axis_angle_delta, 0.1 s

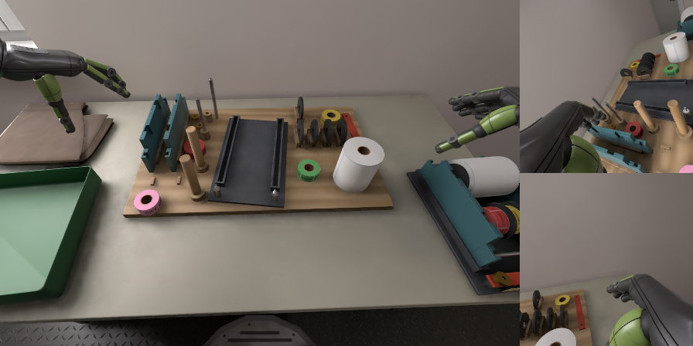R 441 -344 251, 45 47 -76, 84 -52 17, 96, tips 15 -12 123, 21 106 124, 4 106 125, -13 107 122, -28 104 102. L 487 311 250, 7 -18 -98, -70 69 -18, 96, tips 15 12 123, 21 -106 124, 4 -106 125, -13 -107 122, -28 -104 102. Base. Head 0 52. Camera 96 0 545, 62 0 -78, 0 -100 0

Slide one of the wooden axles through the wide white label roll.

right position: 0.9 2.0 -1.6; rotation: 0.73 -0.39 -0.56 8.9; thumb: 0.0 0.0 0.0; index: 0.0 0.0 0.0
left position: 0.0 0.0 0.0; thumb: 0.0 0.0 0.0
base: 0.0 0.0 0.0
